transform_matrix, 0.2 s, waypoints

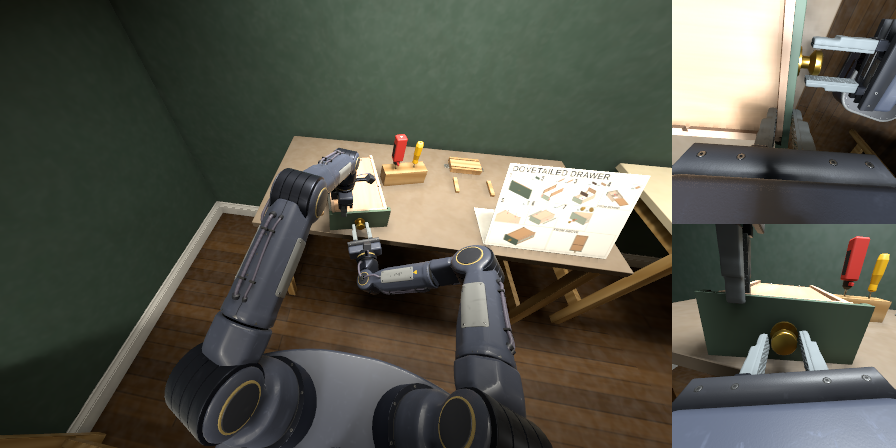R 634 20 848, 97 25 0, 25 -95 17, 39. L 657 90 898, 0 0 -100, -97 -25 0, 18. Base. Camera 50 13 1582, 62 11 -78, 17 -99 0
right matrix: -0.042 0.247 0.968 0.634 0.167 -0.954 0.251 0.020 0.985 0.172 -0.001 0.848; gripper: 0.039
left matrix: 0.249 -0.968 -0.004 0.657 -0.968 -0.249 0.005 0.090 -0.005 0.002 -1.000 0.898; gripper: 0.018
base: 0.000 0.000 0.000

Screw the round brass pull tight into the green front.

right matrix: -0.155 0.197 0.968 0.634 0.596 -0.763 0.251 0.020 0.788 0.615 0.001 0.848
left matrix: 0.249 -0.968 -0.006 0.656 -0.968 -0.249 0.005 0.090 -0.006 0.005 -1.000 0.898; gripper: 0.000
